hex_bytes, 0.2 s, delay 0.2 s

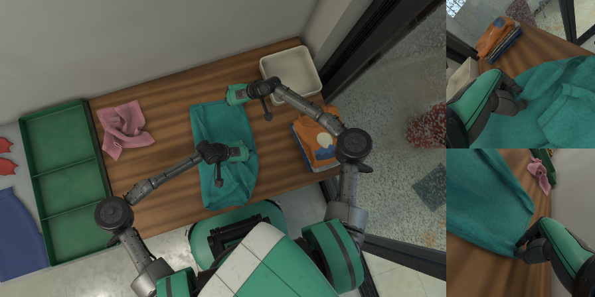R 46 1148 383, -7 97 24, -98 -2 -22, 0, tips 13 37 125, 16 54 126, 6 43 74, -10 40 66, -22 39 60. L 61 1140 148, 2 100 -1, -98 1 -18, 0, tips 15 -37 125, 16 -58 126, 6 -44 74, -10 -40 66, -22 -39 59. Base. Camera 1164, 0 99 17, 100 0 0

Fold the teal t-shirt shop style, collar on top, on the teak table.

800800800800800800FFF8148337E28107D67F08007FC7F1800800800800800800800800800800800800FE98017CB7F78058287F8800800800800800800800800800800800800
